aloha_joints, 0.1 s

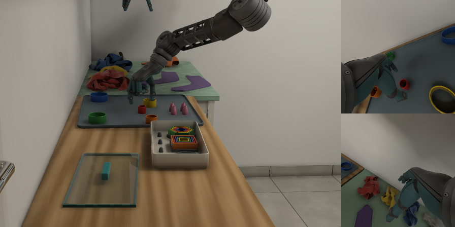R joints 47 86 -62 137 -135 61 -118, 432 -299 349, 1 1 -100, 100 0 1, 96, tips 15 -12 123, 21 106 124, 4 106 125, -13 107 122. L joints 16 46 -61 102 -1 -69 92, 438 249 56, -1 0 -100, -89 -45 1, 46, tips 15 -5 124, 15 -89 126, 6 -43 74, -10 -40 66. Torso joints 545. Base. Camera 508 1805 447, -11 -96 -27, -99 11 2
[0.281, 0.795, -1.061, 1.779, -0.025, -1.196, 1.609, 0.48, 0.015, -0.005, 0.124, 0.015, -0.089, 0.126, 0.006, -0.043, 0.074, -0.010, -0.040, 0.066, 0.827, 1.498, -1.074, 2.399, -2.354, 1.071, -2.055, 1.00, 0.015, -0.012, 0.123, 0.021, 0.106, 0.124, 0.004, 0.106, 0.125, -0.013, 0.107, 0.122, 0.545, 0.000, 0.000, 0.000]

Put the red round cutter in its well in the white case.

[0.280, 0.794, -1.062, 1.775, -0.027, -1.191, 1.610, 0.46, 0.015, -0.008, 0.124, 0.015, -0.087, 0.126, 0.006, -0.043, 0.074, -0.010, -0.040, 0.066, 0.828, 1.498, -1.074, 2.399, -2.354, 1.071, -2.055, 1.00, 0.015, -0.012, 0.123, 0.021, 0.106, 0.124, 0.004, 0.106, 0.125, -0.013, 0.107, 0.122, 0.545, 0.000, 0.000, 0.000]
